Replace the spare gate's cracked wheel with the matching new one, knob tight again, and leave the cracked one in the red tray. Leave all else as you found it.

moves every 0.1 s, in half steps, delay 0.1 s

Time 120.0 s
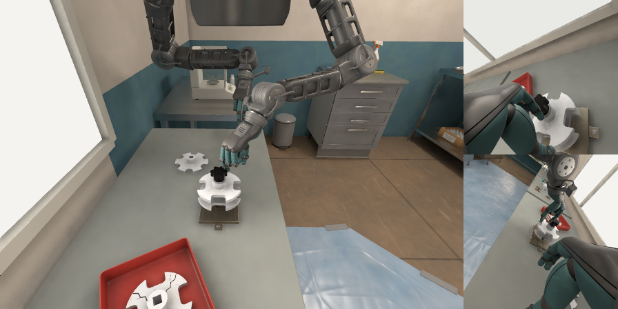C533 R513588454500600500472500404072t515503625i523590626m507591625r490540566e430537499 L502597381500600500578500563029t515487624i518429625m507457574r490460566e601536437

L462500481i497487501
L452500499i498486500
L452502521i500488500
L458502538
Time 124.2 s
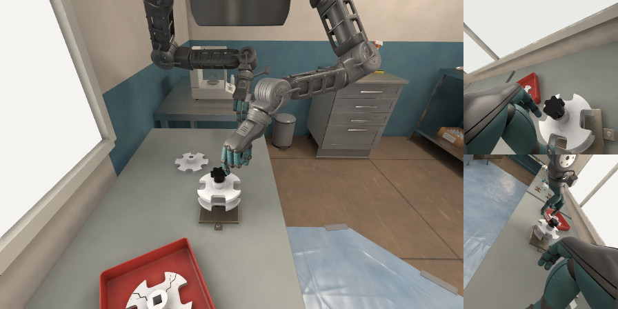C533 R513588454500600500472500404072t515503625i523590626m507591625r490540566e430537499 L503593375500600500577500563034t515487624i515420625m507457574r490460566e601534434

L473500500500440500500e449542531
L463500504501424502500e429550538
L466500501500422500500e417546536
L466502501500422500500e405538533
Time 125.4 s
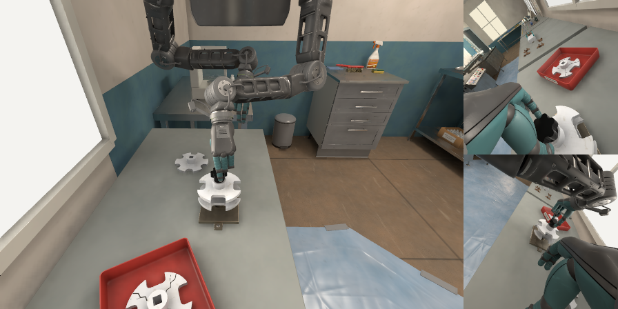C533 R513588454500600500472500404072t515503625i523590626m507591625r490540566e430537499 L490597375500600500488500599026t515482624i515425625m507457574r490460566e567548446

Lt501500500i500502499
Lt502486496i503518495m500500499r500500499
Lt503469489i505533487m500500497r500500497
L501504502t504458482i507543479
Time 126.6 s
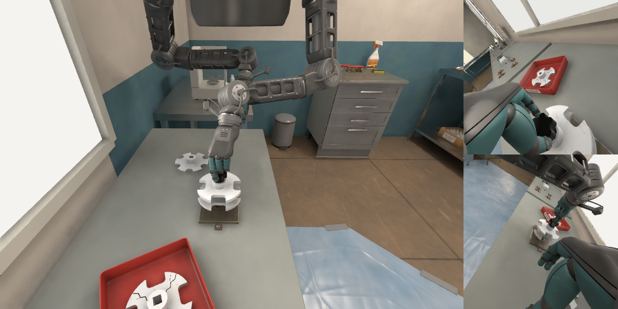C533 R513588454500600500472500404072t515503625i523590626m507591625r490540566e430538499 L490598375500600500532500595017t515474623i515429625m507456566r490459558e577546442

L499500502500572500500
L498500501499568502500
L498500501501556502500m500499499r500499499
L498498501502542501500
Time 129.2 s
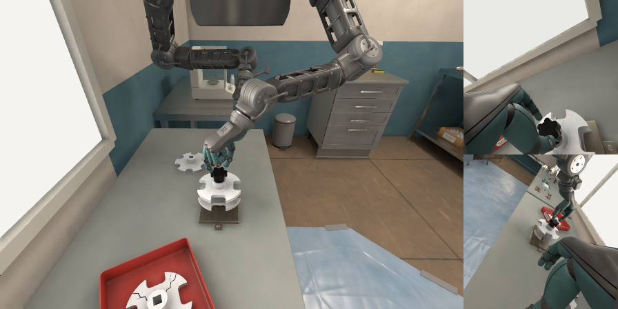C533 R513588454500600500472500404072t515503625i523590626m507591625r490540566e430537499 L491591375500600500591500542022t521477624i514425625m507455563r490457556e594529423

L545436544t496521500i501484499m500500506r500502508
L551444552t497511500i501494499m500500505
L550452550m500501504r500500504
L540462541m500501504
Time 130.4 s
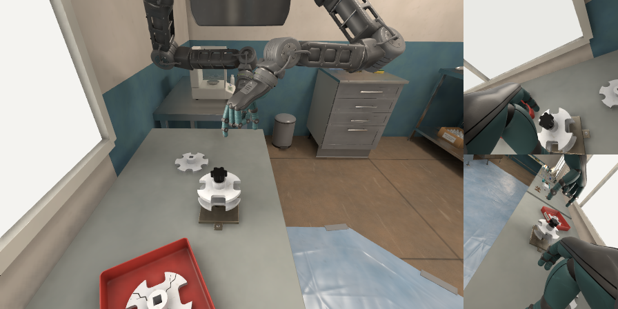C533 R513588454500600500472500404072t515503625i523590626m507591625r490540566e430537499 L506571390500600500589500546058t515503624i515405625m507456574r490460566e613524431

hold
hold
hold
hold
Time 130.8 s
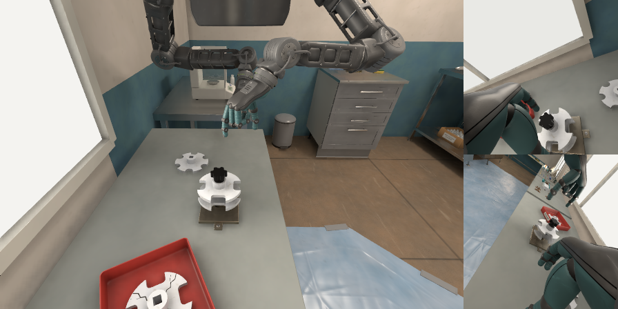C533 R513588454500600500472500404072t515503625i523590626m507591625r490540566e430537499 L506571390500600500589500546058t515503624i515405625m507456574r490460566e613524431

done
